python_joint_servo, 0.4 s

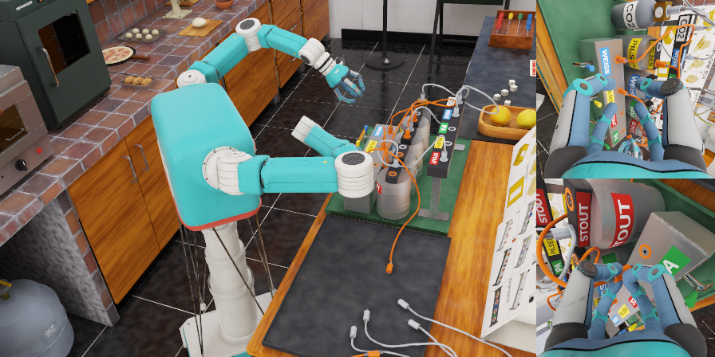R joints 83 54 -75 136 -133 107 156, 444 -208 152, 70 -24 -67, -24 80 -54, 6, tips 0 -14 121, 5 0 116, 0 5 116, -15 0 122. L joints 97 54 -79 102 -103 49 80, 569 71 237, 56 -45 -69, 82 18 55, 36, tips 0 25 123, 25 0 123, 0 -25 123, -25 0 123. Torso joints 452. Base. Camera -155 -1440 1138, 19 78 -59, 94 -31 -11
right.servo_j([1.440, 0.946, -1.309, 2.382, -2.326, 1.863, 2.729])
right.gripper.move(0.006)
right.move_thumb(0.000, -0.014, 0.121)
right.move_index(0.005, 0.000, 0.116)
right.move_middle(0.000, 0.005, 0.116)
right.move_ring(-0.015, 0.000, 0.122)
left.servo_j([1.693, 0.947, -1.372, 1.778, -1.793, 0.847, 1.398])
left.gripper.move(0.036)
left.move_thumb(0.000, 0.025, 0.123)
left.move_index(0.025, 0.000, 0.123)
left.move_middle(0.000, -0.025, 0.123)
left.move_ring(-0.025, 0.000, 0.123)
torso.move(0.452)
base.move(0.000, 0.000, 0.000)

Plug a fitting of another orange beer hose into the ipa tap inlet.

right.servo_j([1.422, 0.945, -1.323, 2.377, -2.353, 1.852, 2.728])
right.gripper.move(0.000)
right.move_thumb(0.000, 0.008, 0.106)
right.move_index(-0.016, 0.000, 0.100)
right.move_middle(0.000, -0.016, 0.100)
right.move_ring(0.019, 0.000, 0.095)
left.move_middle(0.000, -0.025, 0.124)
